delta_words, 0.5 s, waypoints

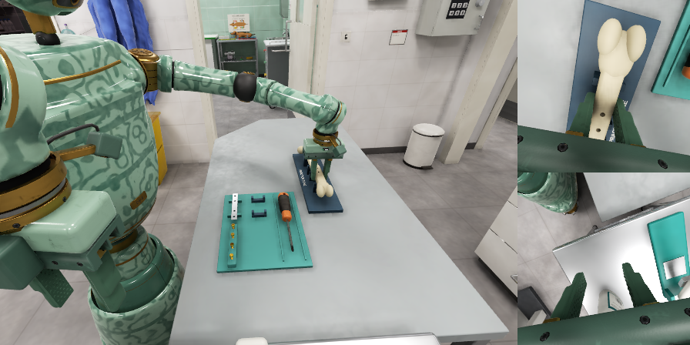R -188 244 153, 0 100 0, 100 0 -9, 51. L 175 450 665, -2 100 1, -100 -2 -3, 26. Base. Camera 1345, -2 54 84, 100 3 0

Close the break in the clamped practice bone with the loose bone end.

R right 0 L left 1 down 4 away 1 tipright 1 close 10 B500500500
